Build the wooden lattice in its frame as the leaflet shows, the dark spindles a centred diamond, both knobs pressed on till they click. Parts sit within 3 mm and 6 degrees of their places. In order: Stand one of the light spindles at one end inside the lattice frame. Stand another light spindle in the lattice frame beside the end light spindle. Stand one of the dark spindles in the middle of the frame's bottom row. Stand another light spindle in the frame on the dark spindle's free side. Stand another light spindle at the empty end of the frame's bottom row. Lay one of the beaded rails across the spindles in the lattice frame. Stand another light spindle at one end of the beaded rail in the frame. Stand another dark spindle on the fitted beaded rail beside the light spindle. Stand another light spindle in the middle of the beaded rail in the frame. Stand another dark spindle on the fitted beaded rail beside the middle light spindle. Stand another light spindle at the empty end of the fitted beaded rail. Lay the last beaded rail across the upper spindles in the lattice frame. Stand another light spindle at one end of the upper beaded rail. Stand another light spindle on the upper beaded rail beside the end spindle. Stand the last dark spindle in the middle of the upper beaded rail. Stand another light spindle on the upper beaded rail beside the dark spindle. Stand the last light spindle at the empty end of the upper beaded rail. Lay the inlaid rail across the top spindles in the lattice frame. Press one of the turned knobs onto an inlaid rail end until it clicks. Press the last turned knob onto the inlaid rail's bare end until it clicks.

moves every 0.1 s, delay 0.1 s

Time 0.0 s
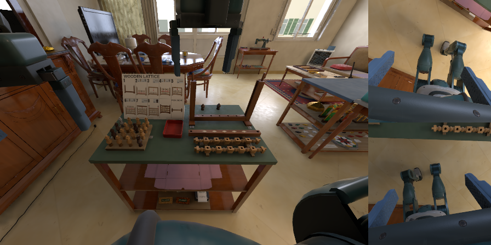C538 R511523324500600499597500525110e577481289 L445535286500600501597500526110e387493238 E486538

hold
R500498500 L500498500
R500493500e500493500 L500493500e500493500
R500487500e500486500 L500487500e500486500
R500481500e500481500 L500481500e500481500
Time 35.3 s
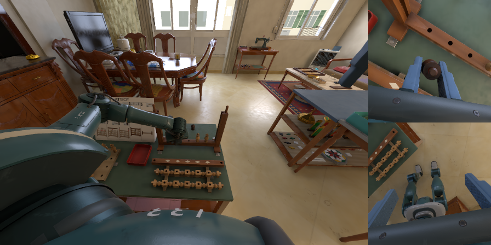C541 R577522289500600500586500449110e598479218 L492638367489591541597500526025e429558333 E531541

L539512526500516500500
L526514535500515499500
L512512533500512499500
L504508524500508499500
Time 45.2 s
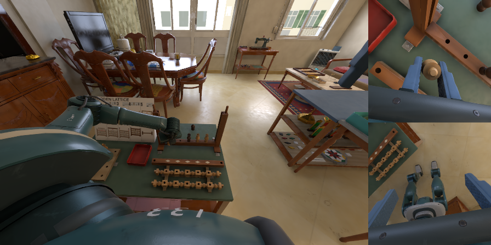C541 R577522289500600500586500449110e598479218 L479638367482591539591500541025e421558329 E531541

L536514528500517499500
L522515536500516499500
L508513533500513499500
L501509524500509500500
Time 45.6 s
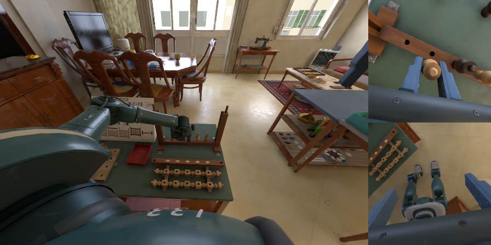C541 R577522289500600500586500449110e598479218 L496644380493591542599500515025e434561334 E531541

L498504513500504500500
hold
hold
hold
L500501500
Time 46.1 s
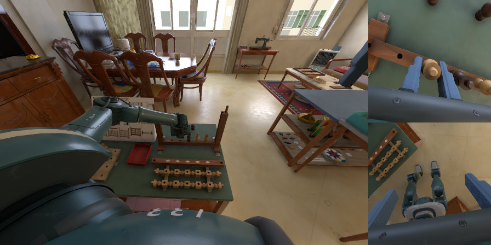C541 R577522289500600500586500449110e598479218 L496645384496591542600500510025e436561334 E531541

L499503500
L499504499
L499505499
L500506500
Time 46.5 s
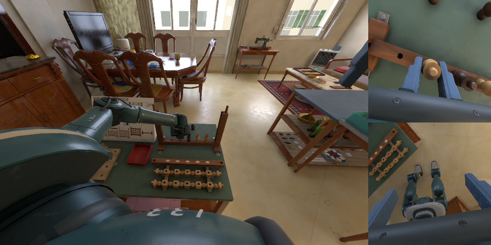C541 R577522289500600500586500449110e598479218 L495646384496591542599500510025e436562334 E531541

L500506500
L500506500
L500506500
L500506500
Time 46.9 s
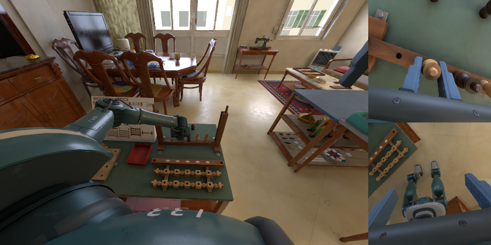C541 R577522289500600500586500449110e598479218 L495649384496591542599500510025e436563334 E531541

hold
hold
hold
L500502500500500500513
hold
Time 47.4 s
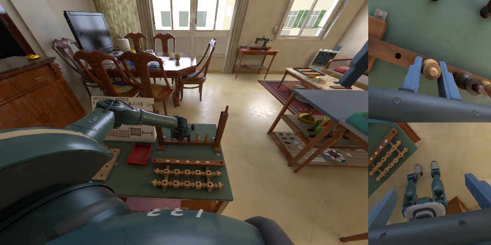C541 R577522289500600500586500449110e598479218 L495650384496590542599500510025e437564334 E531541

hold
hold
L500497495500499500500
L501493488500496500500
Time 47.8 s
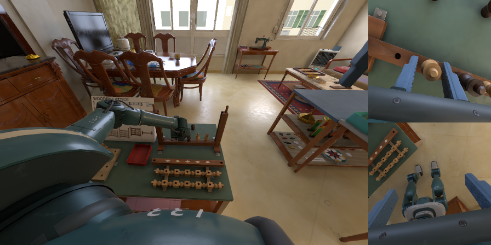C541 R577522289500600500586500449110e598479218 L495650384496590542599500510038e437564334 E531541

L500487478500492500500
L498481467500488500500
L488479465500485500500
L472482471500483500500
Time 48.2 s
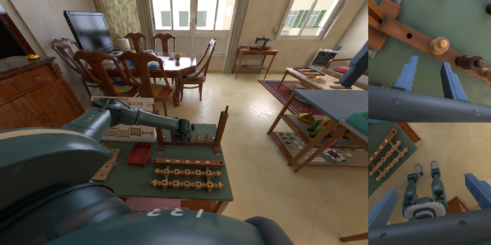C541 R577522289499600500586500449110e598479218 L495644373490591541597500523038e434562333 E531541

L457488480500483500500
L448493487500484501500
L445495491499484501500
L446495490499485500500
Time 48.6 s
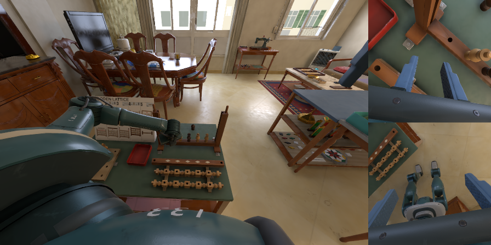C541 R577522289499600500586500449110e598479218 L476639365480590538589500546038e422559330 E531541

L447495488500486500500
L447496486500486500500
L447496485500486500500
L448496483500486501500
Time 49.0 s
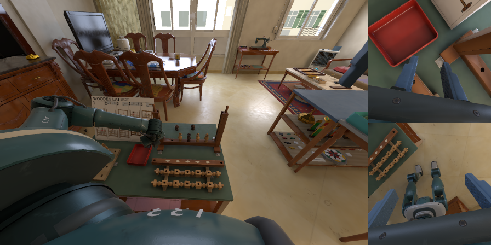C541 R577522289499600500586500449110e598479218 L453637360473591533577500564038e406554321 E531541

L449496481500486501500
L450496480500487500500
L450497478500487500500
L450497477500487500500
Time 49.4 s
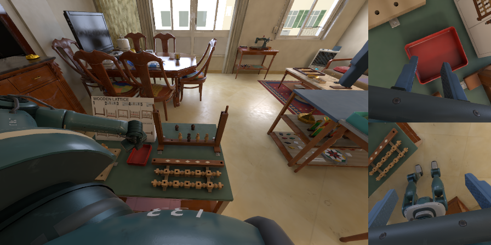C541 R577522289499600500586500449110e598479218 L431636352467591527563500578038e393547309 E531541

L451497476500487500500
L451497476499488500500
L451497476499488500500e484483466
L451496476500487501500
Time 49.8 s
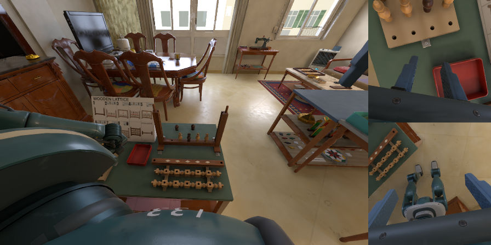C541 R577522289499600500586500449110e598479218 L410634342463591520547500588038e385538296 E531541

L452498476500487500500
L452502476500487500500
L457513479500486500500
L467528484500485501500
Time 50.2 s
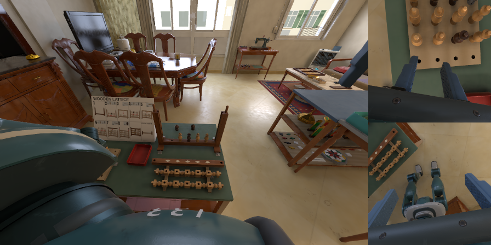C541 R577522289499600500586500449110e598479218 L389635332460591513529500596038e380531282 E531541

L479533490500487500500
L491528496500492500500
L497518498500496500500
hold
